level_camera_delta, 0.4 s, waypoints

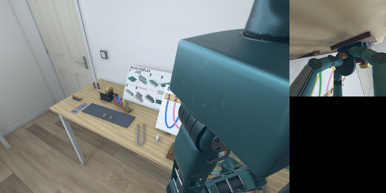R 309 696 440, -49 52 70, -78 -63 -7, 33, tips 0 3 146, 30 17 152, -32 18 152. Base. Camera 738, -2 56 83, 100 3 0

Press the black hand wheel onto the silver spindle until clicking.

R494500503500500500485t501501499i477493492m524495492 B500500500
